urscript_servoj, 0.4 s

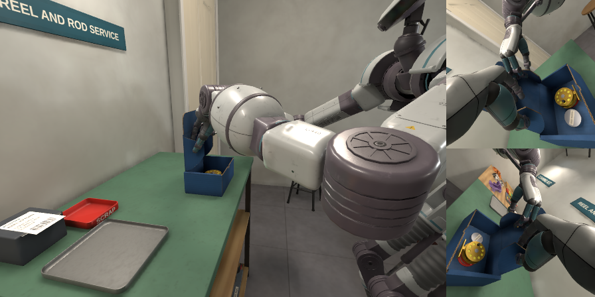R joints 77 35 -39 105 64 -59 -29, 807 -53 1011, 47 15 -87, 29 90 31, 12, tips 21 44 151, 30 74 153, 6 77 153. L joints 93 47 -62 105 74 -43 -24, 807 76 1011, 46 -15 -87, -29 91 -31, 45, tips 20 -15 153, 30 -80 155, 5 -81 154. Torso joints 424. Base. Camera 518 856 1211, 23 -94 -27, -97 -23 -1
servoj([1.3486, 0.6181, -0.6797, 1.8412, 1.1171, -1.0327, -0.5077]) # right
rq_move(230) # right
set_thumb([0.021, 0.044, 0.151]) # right
set_index([0.030, 0.074, 0.153]) # right
set_middle([0.006, 0.077, 0.153]) # right
servoj([1.6154, 0.8286, -1.0758, 1.8391, 1.2880, -0.7548, -0.4203]) # left
rq_move(158) # left
set_thumb([0.020, -0.015, 0.153]) # left
set_index([0.030, -0.080, 0.155]) # left
set_middle([0.005, -0.081, 0.154]) # left
set_torso([0.424])
set_base([0.000, 0.000, 0.0000])

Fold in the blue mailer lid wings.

servoj([1.3533, 0.6079, -0.6843, 1.8293, 1.1302, -1.0321, -0.5277]) # right
rq_move(202) # right
set_thumb([0.021, 0.033, 0.154]) # right
set_index([0.030, 0.079, 0.155]) # right
set_middle([0.006, 0.079, 0.154]) # right
servoj([1.6158, 0.8189, -1.0769, 1.8307, 1.2964, -0.7548, -0.4329]) # left
rq_move(255) # left
set_thumb([0.024, -0.055, 0.145]) # left
set_index([0.029, -0.060, 0.148]) # left
set_middle([0.006, -0.070, 0.150]) # left
